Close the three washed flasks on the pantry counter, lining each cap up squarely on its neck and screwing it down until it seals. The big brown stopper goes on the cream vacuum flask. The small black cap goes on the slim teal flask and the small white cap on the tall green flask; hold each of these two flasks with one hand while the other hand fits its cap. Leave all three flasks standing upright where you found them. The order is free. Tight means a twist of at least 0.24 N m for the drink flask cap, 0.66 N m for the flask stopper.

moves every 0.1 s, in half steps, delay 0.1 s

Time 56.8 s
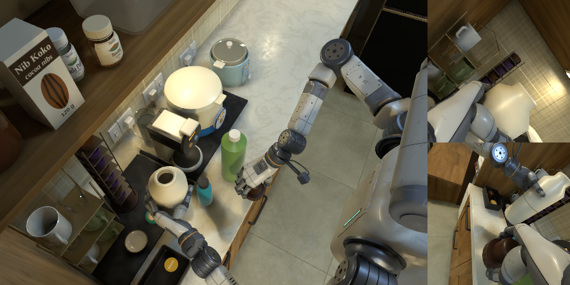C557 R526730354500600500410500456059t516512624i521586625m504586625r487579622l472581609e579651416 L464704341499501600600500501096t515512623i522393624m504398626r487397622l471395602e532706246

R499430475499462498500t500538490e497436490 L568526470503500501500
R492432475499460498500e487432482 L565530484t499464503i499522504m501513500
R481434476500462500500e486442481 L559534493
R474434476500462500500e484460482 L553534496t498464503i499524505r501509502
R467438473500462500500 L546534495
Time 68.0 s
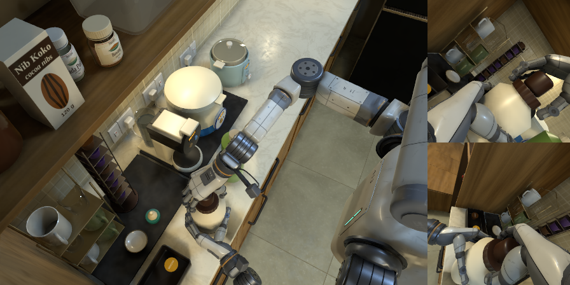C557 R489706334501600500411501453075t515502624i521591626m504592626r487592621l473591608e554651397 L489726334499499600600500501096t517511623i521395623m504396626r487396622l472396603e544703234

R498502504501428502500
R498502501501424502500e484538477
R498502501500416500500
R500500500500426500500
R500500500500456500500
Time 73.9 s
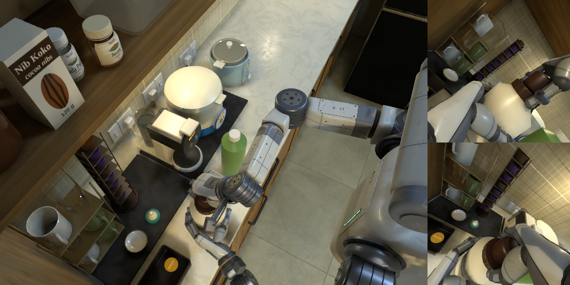C557 R489706334501600499421501561060t514510624i521585626m503585625r487577621l473581610e543659378 L489726334503499600600500497096t516511623i521394623m504396626r487397622l472396603e540702232

Rt502496500i500505500m500505500r500506500l500506500
Rt503486499i500512500m500513500r501512500l500512498
Rt501489500i500510500r500518500
Rt501494500i500503500m501504500r500512500l500507498
R498496501500502500500t500501500i499497500m501497500r500505500
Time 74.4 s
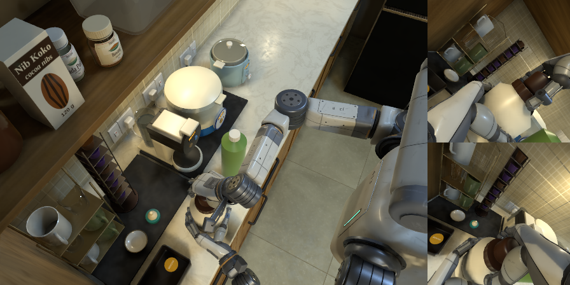C557 R488706334501600499422501562085t515498624i522597626m503598626r488590622l472593608e543659377 L489726334501499600600500499096t516511623i521394623m504396626r487396622l472396603e542703233

R498466501500506500500e495464496
R498432501e495428496 Le500500500
R498412501501500502500e500416500
R503410501503496505500e507414500
R513432502507492512500e512434509
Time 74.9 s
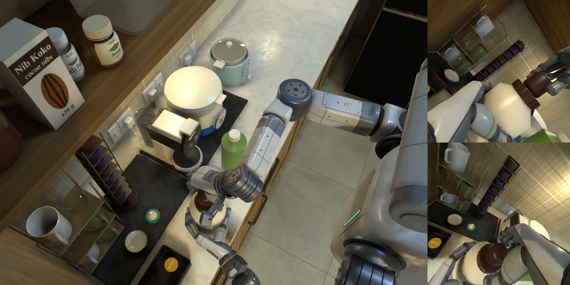C557 R488694334500600500423500564081t515499624i521594626m504595626r488595622l473594607e543647377 L489726334501499600600500499096t516511623i521394623m503396626r487396622l472396603e542703233

R523456500511486519500 L499498498
R526474501515482524500 L499486498
R526484501515482524500 L498470501
R526486501515482524500 L494452501
R528488500513482522500 L487442501
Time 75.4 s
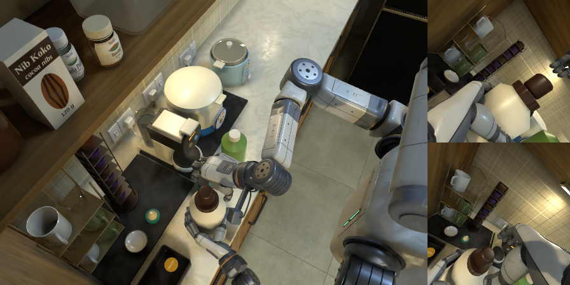C557 R493682335482598509418480553081t515499624i521594626m504595626r488595622l473594607e546636381 L489724334501499600600500499096t514511623i520395623m503396626r487396622l472396603e543703232

R529488501515482524500 L473436502
R527488502515482524500 L458434504500498500500
R524490502513484522500 L448428506
R522490501511486519500 L443426506501498502500
R514494501507490512500e508486505 L438428510
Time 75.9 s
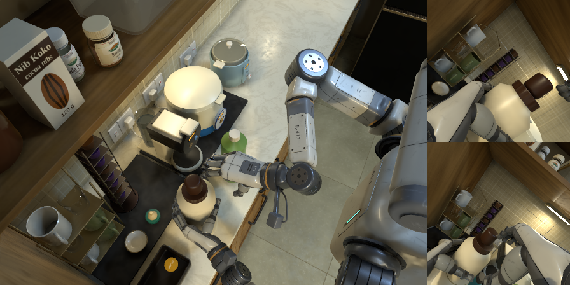C557 R499679335458589516418455535081t515499624i521594626m504595626r488595622l473594607e549633385 L480707335501500600600500499096t514511623i520395623m503396626r487396622l472396603e546706235

L436438518500498500500t501464504i500518503m501517501r501511502
L431450533500496500500
L430466547
L436488560
L444508569498496501500
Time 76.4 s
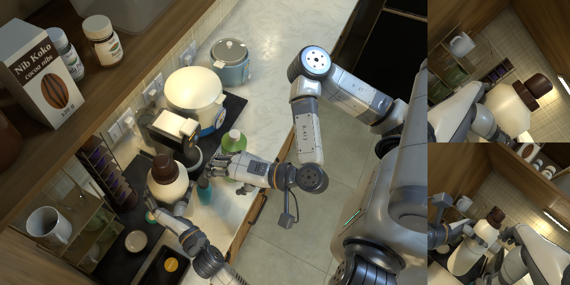C557 R501678335453586517419450530081t515499624i521594626m504595626r488595622l473594607e550632386 L462693342499499600600500501096t514511623i520395623m503396626r487396622l472396603e538713254

L457528573t502464504
L468542571
L480550564
L490554557
L496554547
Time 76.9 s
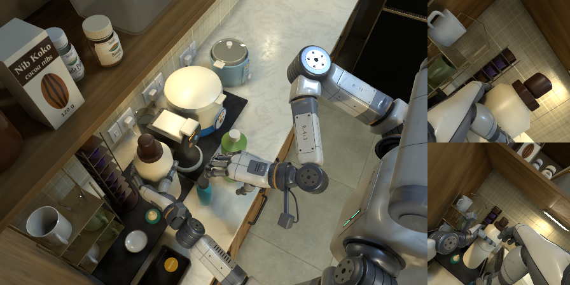C557 R500678335453586517419450530081t515499624i521594626m504595626r488595622l473594607e550632386 L451700361498500600600501502096t514511623i520394623m503395626r487396622l472396603e526709268

L495552538
L490548530500496500500
L494544532
L498538532
L498534524
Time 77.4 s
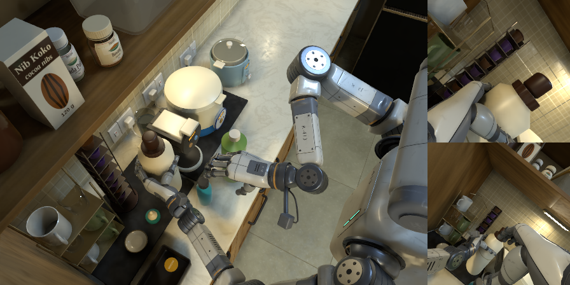C557 R500678335453586517419450530081t515499624i521594626m504595626r488595622l473594607e550632386 L449714372496499600600501504096t515511623i520394623m503396626r486396622l472396603e513700273

L498530515
L498528508
L499524503
L500518500
hold
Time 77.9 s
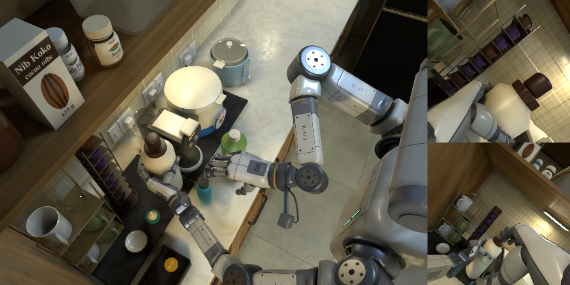C557 R500678336453586517419450530081t515499624i521594626m504595626r488595622l473594607e550632386 L449722375496499600600501504096t515511623i520394623m503395626r486396622l472396603e512698281

L500502500
L500502500497500499500
hold
hold
Lt501470504i500515503m501515501r500509502
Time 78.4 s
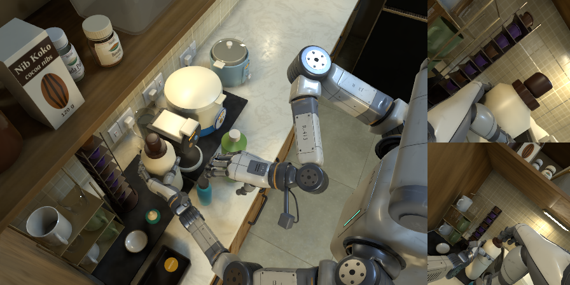C557 R501678335453586517419450530081t515499624i521594626m504595626r488595622l473594607e550632386 L449723376496500600600501504096t515511623i520394623m503396626r487396622l472396603e512698282

Lt500488503i500506502m500506501r500504501
Lt500501500i500499500m500499500r500499500l500499500
Lt500502499i500497498m500497498r500497500l500497498
Lt500503499i500496497m500495497r500495498l500495497
Lt500510495i500488492m500492494r501488493l499486489
L499502498t505513491i501484490m501489492r501488493l499488491
Lt500512490i501490494m501492494r501492495l500494495
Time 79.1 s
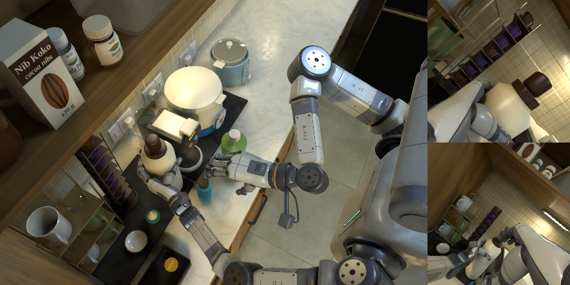C557 R501678335453586517419450530081t515499624i521594626m504595626r488595622l473594607e550632386 L449723376496500600600501504096t515518621i520388619m503390623r487389619l472391599e512698282

Lt502508492i501500501m501496498l500499499
Lt495505494i500505504
Lt496502499
Lt498496504
Lt501494506
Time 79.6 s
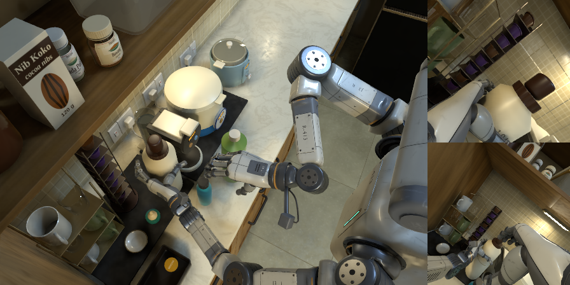C557 R501678335453586517419450530081t515499624i521594626m504595626r488595622l473594607e550632386 L449724375496501600600501504096t514532609i521382616m504382618r488381614l472385594e512698282

hold
Lt501496502
hold
L502500499
L502500476
L501500443
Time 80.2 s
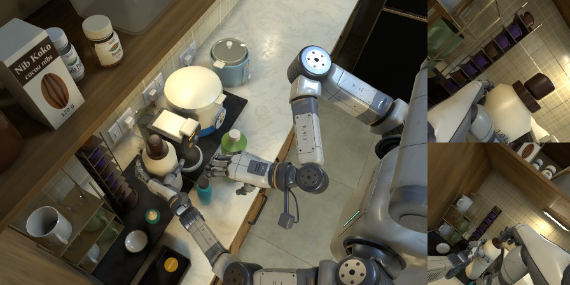C557 R501678335453586517419450530081t515499624i521594626m504595626r488595622l473594607e550632386 L449724375496501600600501504096t516524616i521382617m504382618r488381614l472384594e512698282

L500498423
L503498416
L503486423
L503472435
L501466455
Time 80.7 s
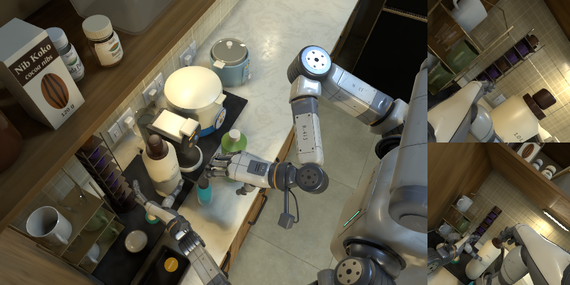C557 R501678335453586517419450530081t515499624i521594626m504595626r488595622l473594607e550632386 L450722355496501600600501504096t516524616i521382617m504382618r488381614l472384594e513698262

L501468474
L500478488
hold
hold
hold
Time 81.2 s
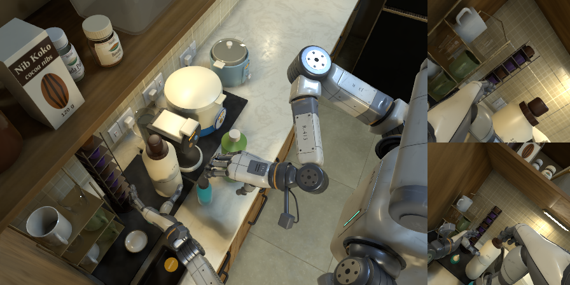C557 R501678335453586517419450530081t515499624i521594626m504595626r488595622l473594607e550632386 L450716350496501600600501504096t516524616i521382617m504382618r488381614l472384594e514697253

hold
hold
hold
hold
hold
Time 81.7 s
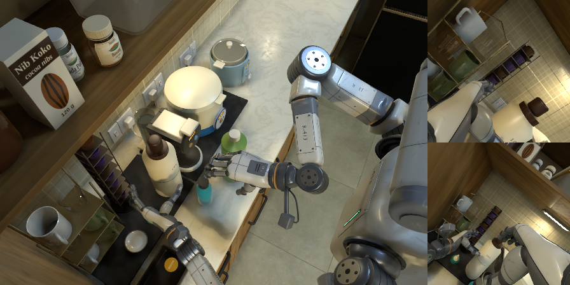C557 R501678335453586517419450530081t515499624i521594626m504595626r488595622l473594607e550632386 L450716350496501600600501504096t516524616i521382617m504382618r488381614l472384594e514696253

hold
hold
hold
hold
hold
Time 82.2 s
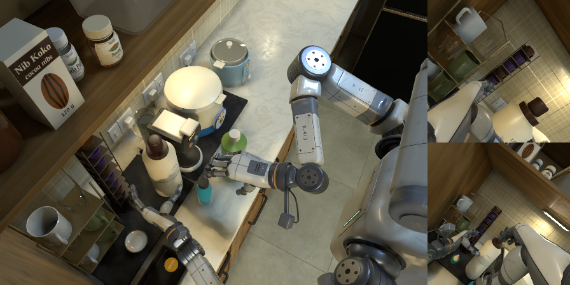C557 R501678335453586517419450530081t515499624i521594626m504595626r488595622l473594607e550632386 L450716350496501600600501504096t516524616i521382617m504382618r488381614l472384594e514696253

done
